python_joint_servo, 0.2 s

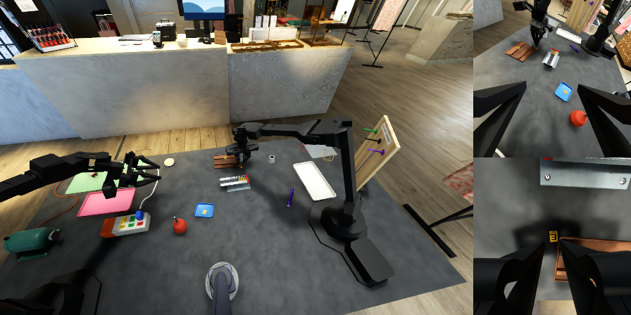R joints 35 28 86 0 63 35, 450 -198 36, 4 2 -100, 0 100 2, 19. L joints 28 -2 116 66 54 99, 344 148 197, 0 -84 -54, -96 -16 24, 66. Camera -83 -22 668, 65 -19 -73, -27 -96 0
right.servo_j([0.612, 0.493, 1.507, -0.007, 1.102, 0.619])
right.gripper.move(0.019)
left.servo_j([0.489, -0.039, 2.031, 1.147, 0.951, 1.729])
left.gripper.move(0.066)

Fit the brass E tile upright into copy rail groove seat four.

right.servo_j([0.613, 0.501, 1.507, -0.031, 1.115, 0.632])
right.gripper.move(0.020)
